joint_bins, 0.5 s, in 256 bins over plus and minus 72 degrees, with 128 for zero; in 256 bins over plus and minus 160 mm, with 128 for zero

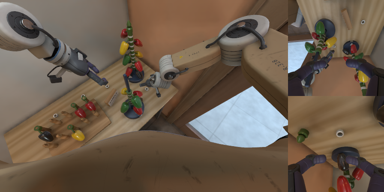R joints 85 3 -125 89 -41 -37 65, 460 -57 872, 53 16 -84, -29 96 0, 39, tips 0 -28 130, 0 28 130. L joints 110 40 -90 134 -70 3 45, 344 148 1105, 24 -32 -92, 79 61 -1, 40, tips 0 28 130, 0 -28 130. Torso joints 588. Base. Camera 81 -3 1437, 45 -3 -89, -6 -100 0

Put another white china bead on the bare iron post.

109 129 130 114 147 123 100 80 128 128 128 128 128 128 175 130 103 128 127 163 174 80 128 128 128 128 128 128 128 128 128 128
